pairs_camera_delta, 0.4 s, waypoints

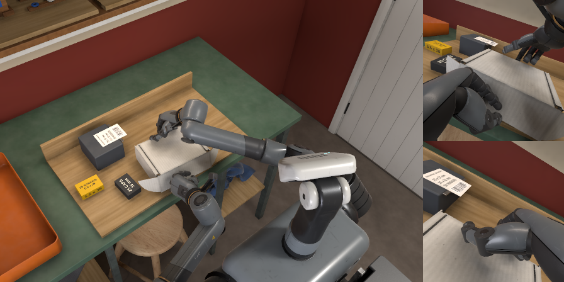R -163 -17 1440, -21 71 68, -56 -65 51, 0, tips 77 43 99, 25 65 124, 6 44 75, -13 40 67. L -79 119 1371, 18 -18 97, 96 25 -13, 0, tips 14 -31 123, 24 -49 124, 6 -44 74, -13 -40 67. Base. Camera 1167, 6 -65 -76

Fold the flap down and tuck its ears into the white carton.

R: position x=+4 y=+5 z=-3 rotation rx=-0.1 ry=+0.0 rz=+0.0 grip=+1 thumb thumb_x=+0 thumb_y=+1 thumb_z=+0 index index_x=+0 index_y=+0 index_z=+0 middle middle_x=+0 middle_y=+0 middle_z=-1 ring ring_x=+0 ring_y=+0 ring_z=-1 | L: position x=-12 y=-10 z=+12 rotation rx=-0.5 ry=+0.3 rz=+0.6 thumb thumb_x=+2 thumb_y=-5 thumb_z=+0 index index_x=+0 index_y=-2 index_z=+1 middle middle_x=+0 middle_y=+0 middle_z=+0 ring ring_x=+0 ring_y=+0 ring_z=+0 | base forward=+0 left=+0 turn_left=+0.0
